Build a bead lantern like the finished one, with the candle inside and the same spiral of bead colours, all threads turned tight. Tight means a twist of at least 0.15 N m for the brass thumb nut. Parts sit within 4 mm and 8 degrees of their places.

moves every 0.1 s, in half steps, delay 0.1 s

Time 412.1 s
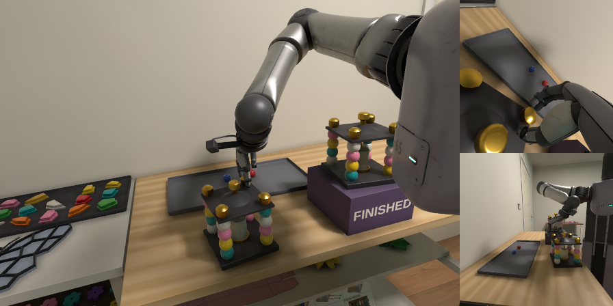C521 R504574392500600501490499599036t512515604i520564605m506564605r492534555e546495420

Rt500501500i500499500m500498500
Rt500509500i500491500m500490500
R502498499500504500500t500511500i500489500m500488500
R499498498500506500500t500510500i500489500m500495500
R499498498500506500500t500497500i500496500m500495500
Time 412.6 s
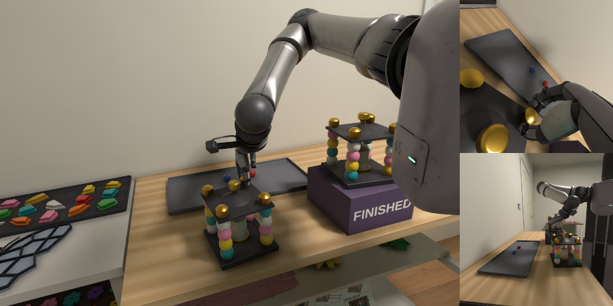C521 R504574392500600500490500600021t512521604i520555605m506554606r492534555e546495420

R499500498500510500500t501502499i499500500m500498499
R499500498500516500500t502512496i499496498m499492497r500500498
R501498497500534500500t503524493i498491497m499489495
R501498497500556500500t503527490i499489496m499488494r500500497
R499498498500574500500t503525491e466508486
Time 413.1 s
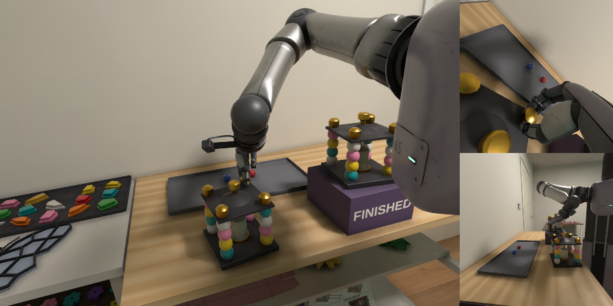C521 R503574392500600500504500600018t513523604i520553605m505553605r492534554e543495419

R500498500500582500500t503526490i498489496m499487494r500500498
R500498500502584499500t502522492i498491497m500488495r500500498
R500498500502586499500t503525491i498489497m500487495r500500498
R501498497502586499500t503526490m500487494r500500498
R501498497500586500500r500500498
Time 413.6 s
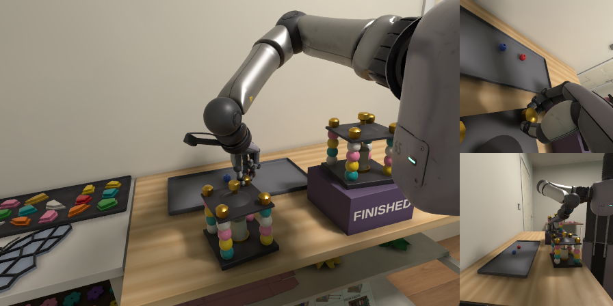C521 R503574392500600500557499582017t511523604i520552605m505553605r492534551e537496417

R501498497500586500500t504525491i498490496r500501498
R501498497500584500500t504518495i499494498m500490496r500501498
R501498497500584500500
R499498498500584500500r500501499
R499498498500586500500t504519494r500501499e520520515
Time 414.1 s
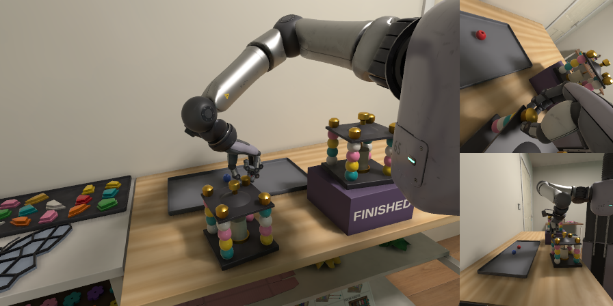C521 R504574392501600500594499535017t511523604i520552605m505553606r492535548e537498417

R499498498500586500500i499493497m499489495
R500498500500586500500t505520493i498492497m499488495
R500498500500586500500t506522492i498491497m499487494
R501498497502586499500t507524491i498490497m500486494
R501498497502584499500t508525490i498489496m500485493
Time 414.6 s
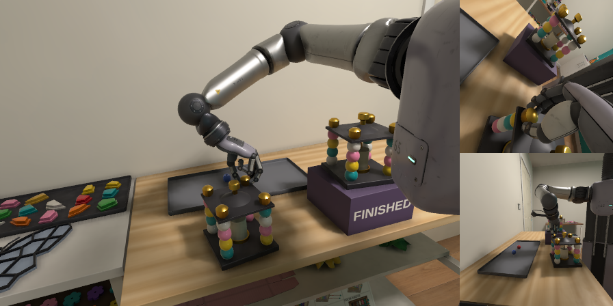C521 R503574392501600500597499475016t509524604i520552605m504554606r492536547e542502421

R501498497500572500500t509524491
R499498498500556500500
R499498498500540500500t511524491
R499498498500500500500
hold
